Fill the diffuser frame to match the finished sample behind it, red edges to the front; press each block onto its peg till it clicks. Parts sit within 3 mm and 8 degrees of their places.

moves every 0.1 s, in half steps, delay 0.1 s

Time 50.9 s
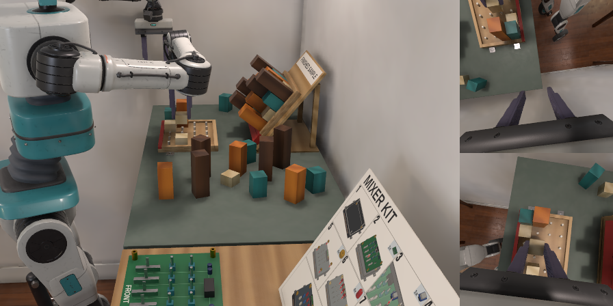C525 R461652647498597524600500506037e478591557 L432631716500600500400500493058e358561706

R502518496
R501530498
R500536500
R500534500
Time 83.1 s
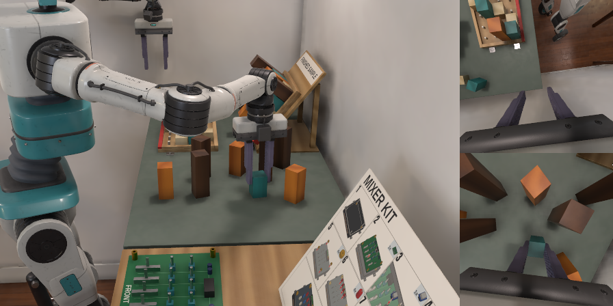C525 R519661552500600500597500524037e480589489 L432631716500600500400500493058e358561706

R499496502
R492480507
R485460517e505480504
R474442532500502500500
R465432545
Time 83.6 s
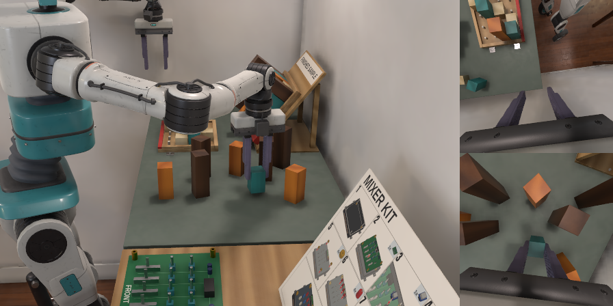C525 R518657554500600500597500524037e481587489 L432631716500600500400500493058e358561706

R458428555500502500500
R455426558499504502500
R448430564499504502500
R445440569500504500500
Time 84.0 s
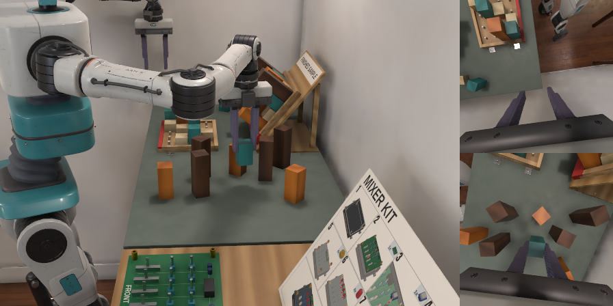C525 R508639567500600500598500521037e485580498 L432631716500600500400500493058e358561706

R441452574500504500500
R439464577499504502500
R435482580500504500500
R435498582502506501500e507488574
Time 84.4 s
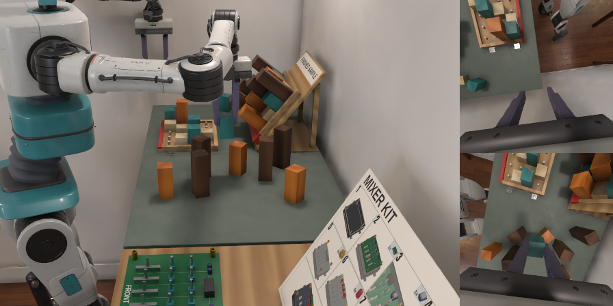C525 R494629583500600499598500518037e488577513 L432631716500600500400500493058e358561706

R435512582e503496577
R437520581502504501500
R435524580502506501500
R435524582
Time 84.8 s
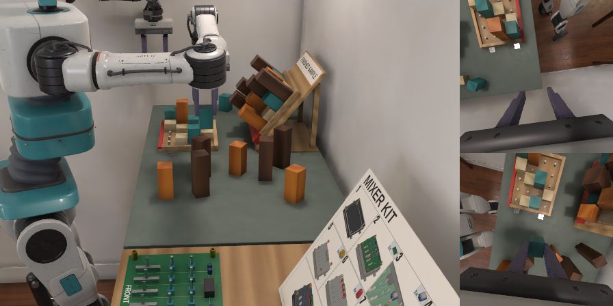C525 R482632599500600499599500515037e488576526 L432631716500600500400500493058e358561706

R435524582500504500500
R437526581501506498500
R437528581503506499500
R437530576
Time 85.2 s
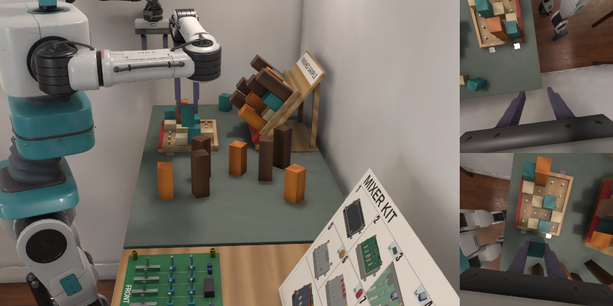C525 R466638619500600499600500510037e482579549 L432631716500600500400500493058e358561706

R445532569502502501500
R454534560502504501500
R466528544
R477518529503502499500
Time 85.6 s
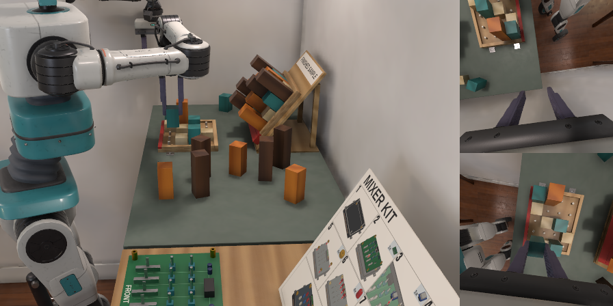C525 R455644632500600499600500508037e477581561 L432631716500600500400500493058e358561705

R489510515
hold
hold
hold
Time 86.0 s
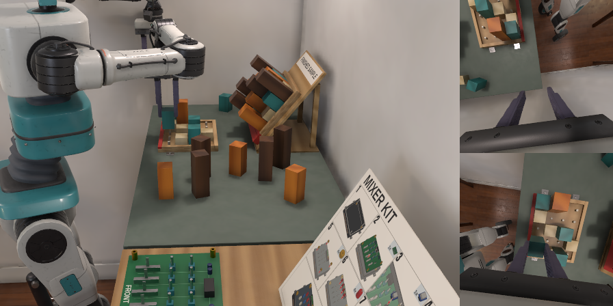C525 R452647636500600500600500507037e474583564 L432631716500600500400500493058e358561706

R501508498
R501518498
R501528498
R502534501
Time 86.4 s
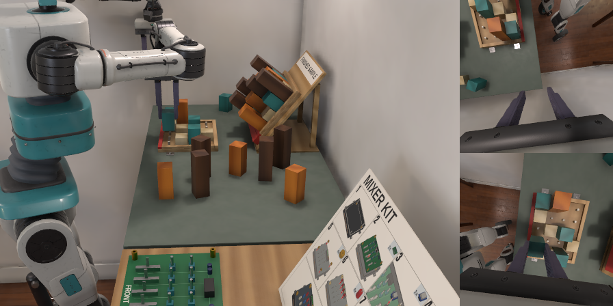C525 R452649636500600500600500507037e474584564 L432631716500600500400500493058e358562706

R500534500
R500530500
R500530500
R500534500
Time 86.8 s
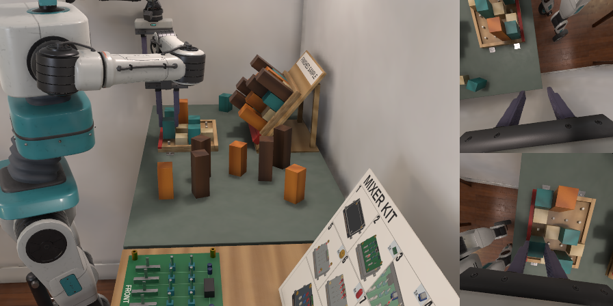C525 R452657636500600500600500507037e474588564 L432631716500600500400500493058e358562706

R500524500
R500522500
R500512500
R500500500
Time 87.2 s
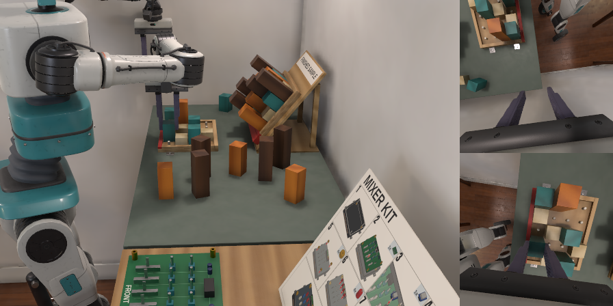C525 R452658636500600500600500507037e474588564 L432631716500600500400500493058e358561706

R500498500
hold
hold
hold
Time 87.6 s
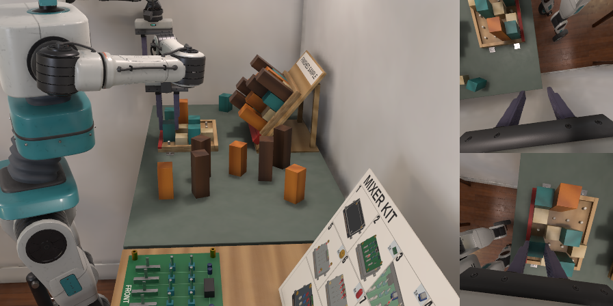C525 R452658636500600500600500507037e474588564 L432631716500600500400500493058e358562706

R500498500500500500521
hold
hold
hold
hold
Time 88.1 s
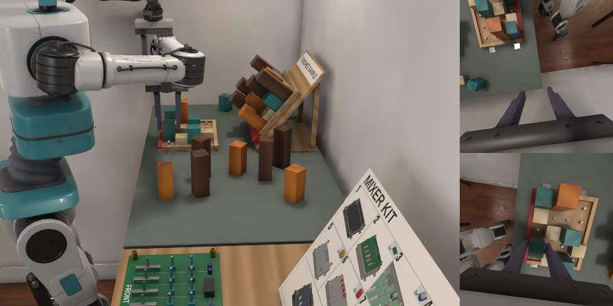C525 R452657636500600500600500507058e474588564 L432631716500600500400500493058e358561706

R500500500
R500496500
R501480498
R505460494500502500500
R524452478500508500500
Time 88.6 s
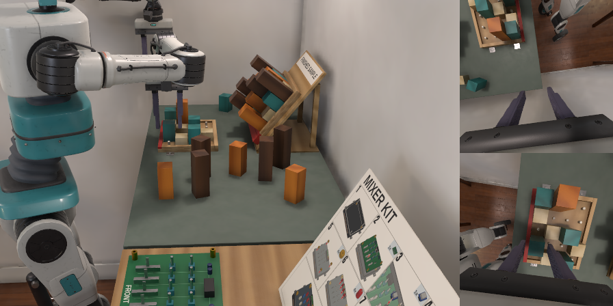C525 R453654635500600500600500507058e475586563 L432631716500600500400500493058e358562706

R543454461500514500500
R558470443500518500500
R567486434500520500500
R571496430499520502500
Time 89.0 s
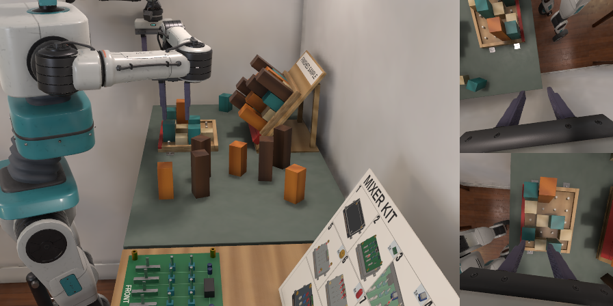C525 R461646628501600501600499497058e480582555 L432631716500600500400500493058e358562706

R571496430497520501500
R571496430497522501500
R573494430498522499500
R571496430500522500500
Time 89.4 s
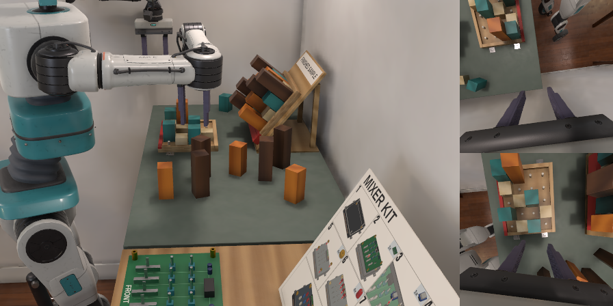C525 R479645611500600500598500479058e487582534 L432631716500600500400500493058e358562706

R571496430500522500500
R571498430498520499500
R570498431498520499500
R565500438498520499500
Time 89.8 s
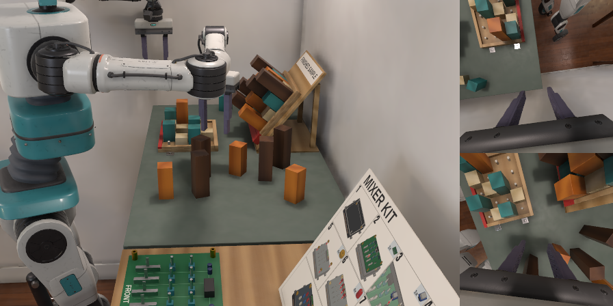C525 R494644595500600500593500464058e488582519 L432631716500600500400500493058e358562706

R557502445500516500500
R541502460500512500500
R528502473498508499500
R516502485498504499500
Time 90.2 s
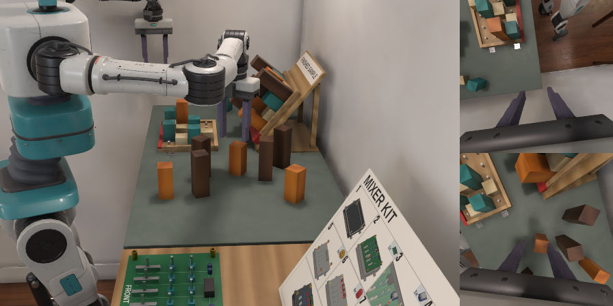C525 R505645585500600501589500454058e487582511 L432631716500600500400500493058e358562706

hold
hold
hold
R499518502
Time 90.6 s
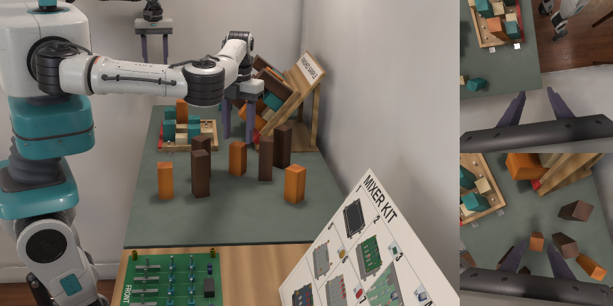C525 R506645583500600500588500453058e487582511 L432631716500600500400500493058e358562706

R500536500
R500540500
R500534500
R500520500
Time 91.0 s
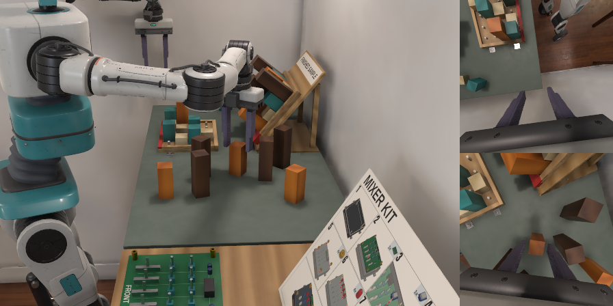C525 R506653583500600500588500453058e487585511 L432631716500600500400500493058e358562706

hold
R500500500
hold
R500500500500502500460
R500500500500502500460
R500500500500500500460
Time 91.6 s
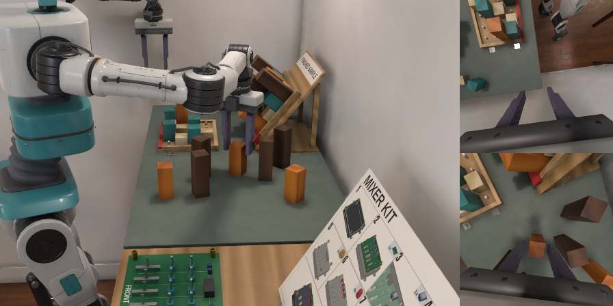C525 R506653583500600500588500452049e487586511 L432631716500600500400500493058e358562706

R500500500500500500460
R500500500500500500490
R500500500500500500490
R497498501500498500490
R490484513500496500500
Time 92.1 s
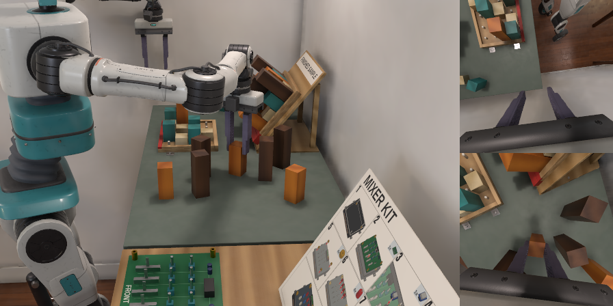C525 R506653583500600500588500452037e487585511 L432631716500600500400500493058e358562706

R479468525500492500500
R463460545500488500500
R452458559500482500500
R445458569500480500500
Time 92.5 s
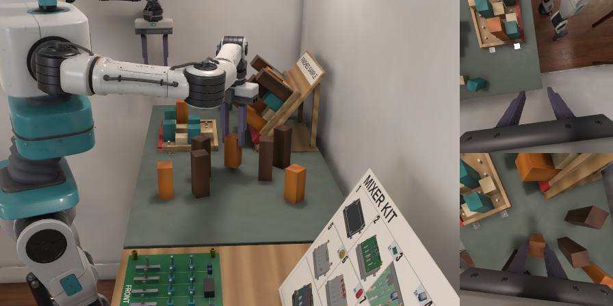C525 R500647591500600500591500459037e488582518 L432631716500600500400500493058e358561706

R442456572500478500500
R439458573500478500500
R439458573500478500500
R438466575502478501500
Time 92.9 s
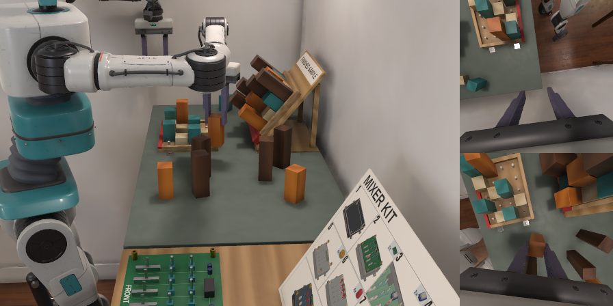C525 R487637606501600500597499475037e487578534 L432631716500600500400500493058e358561706

R437472576502476501500
R434484579500476500500
R435492580500476500500
R442498572502478501500
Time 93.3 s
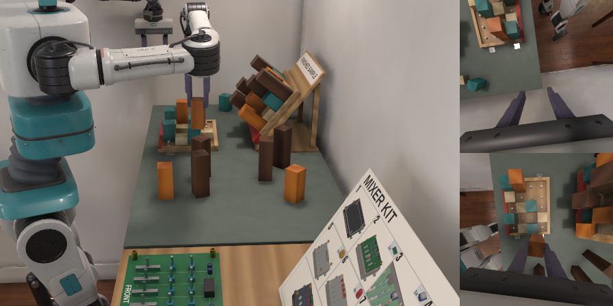C525 R473632623500600499600500493037e481575552 L432631716500600500400500493058e358561706

R449498562502482501500
R463498546503486499500
R474500532503490499500
R486500516
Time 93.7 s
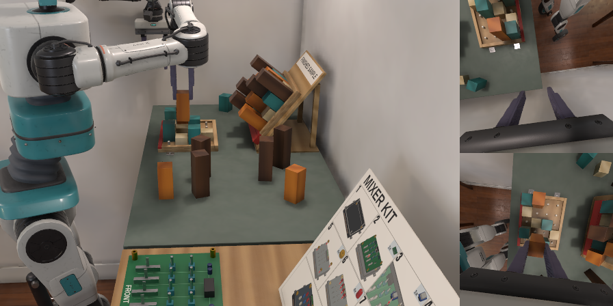C525 R463632635500600500600500506037e476574563 L432631716500600500400500493058e358561705

R496500505
R500500500500500500500
hold
hold
R503508499
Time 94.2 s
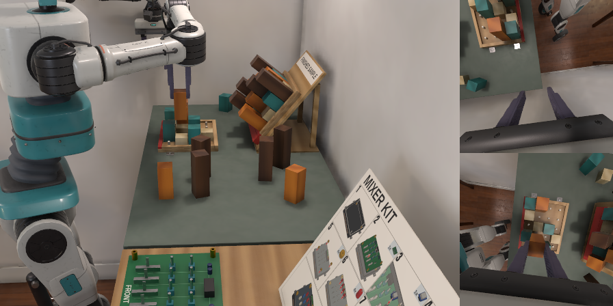C525 R462632637500600500600500507037e475574563 L432631716500600500400500493058e358562706

R504520497498500499500
R501536498
R500548500
R500552500
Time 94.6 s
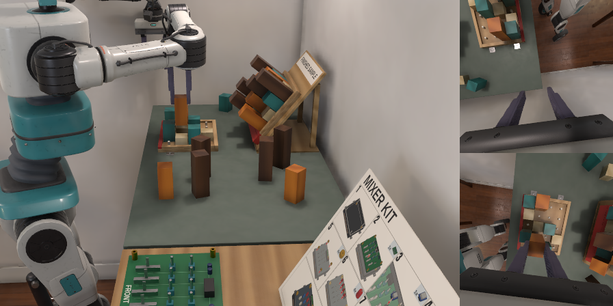C525 R462639636501600500600499507037e475578563 L432631716500600500400500493058e358562706

R501552498
R500540500
R500530500
R499530502
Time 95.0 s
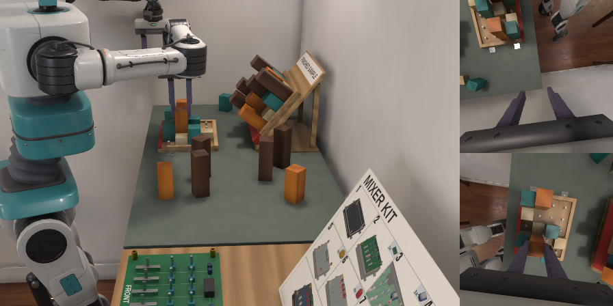C525 R462648636501600500600499507037e475583563 L432631716500600500400500493058e358562706

R500534500
R500524500
R500522500
R500510500
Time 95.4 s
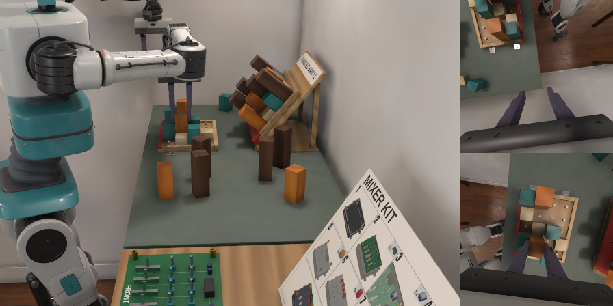C525 R462650636501600500600499507037e475584563 L432631716500600500400500493058e358561705

R500500500
R500498500
hold
hold
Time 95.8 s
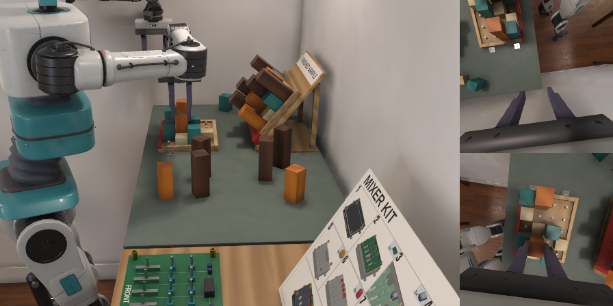C525 R462650636501600500600499507037e475584562 L432631716500600500400500493058e358562706

hold
hold
hold
R500498500500500500521
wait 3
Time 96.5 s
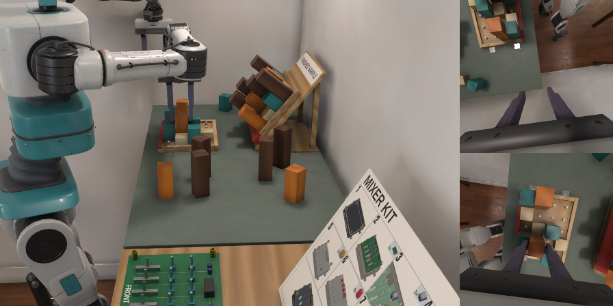C525 R462650636501600500600499507058e475583562 L432631716500600500400500493058e358561706

hold
hold
R500488500
R502464496
R515450483500496500500
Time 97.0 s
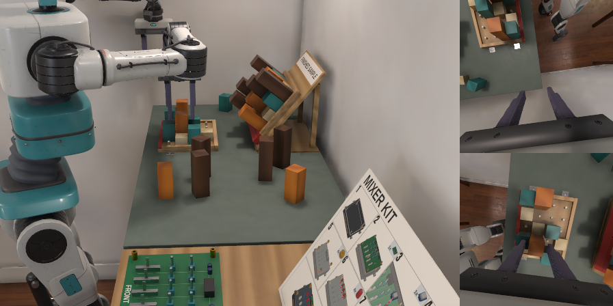C525 R462648636501600500600499507058e475583563 L432631716500600500400500493058e358562706

R538452458500490500500
R557466436500484500500
R567482423499482502500
R572492417499480502500
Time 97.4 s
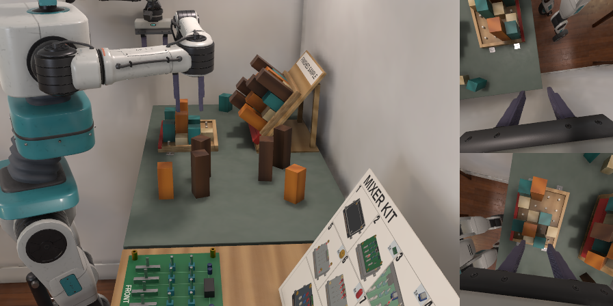C525 R472639626501600501599499516058e480578554 L432631716500600500400500493058e358562706

R573496415498480499500
R573496415498480499500
R575496416497480501500
R575496416499480502500
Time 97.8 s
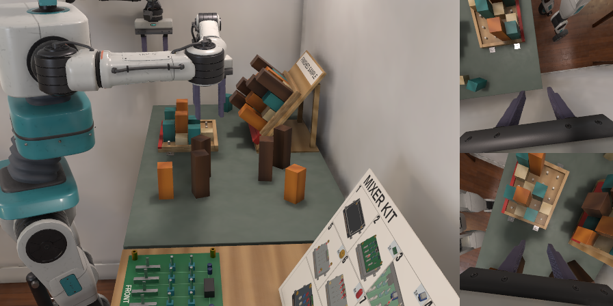C525 R488638608501600500595499530058e487578535 L432631716500600500400500493058e358562706

R573496415500480500500
R573496415498480499500
R575496416498480499500
R575496416500480500500
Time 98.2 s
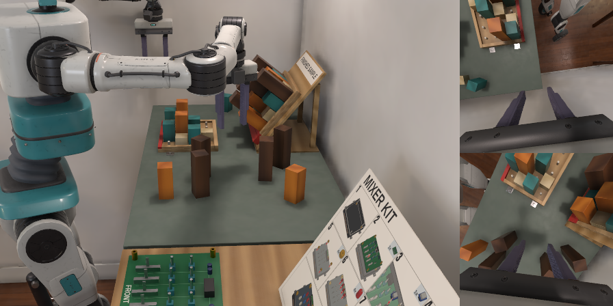C525 R506637587500600500589500546058e488578514 L432631716500600500400500493058e358562706

R573498415500480500500
R573502415498480499500
R575504416498480499500
R574510418498480499500
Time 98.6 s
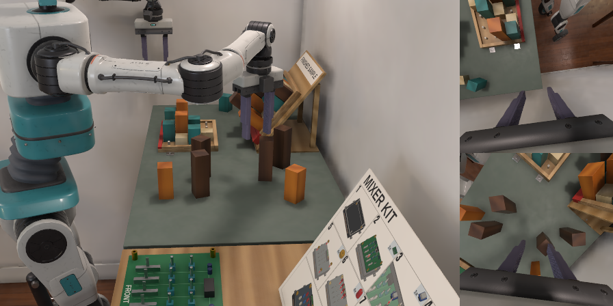C525 R521637571500600500581500558058e486578505 L432631716500600500400500493058e358562706

R572518417498480499500
R567526423499482497500
R560528433501484498500
R548526445498486499500
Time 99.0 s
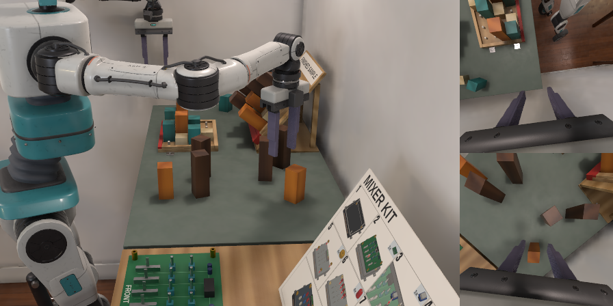C525 R536641553500600500573500569058e485579499 L432631716500600500400500493058e358562706

R534520461498490499500
R519512478
R509504491
hold
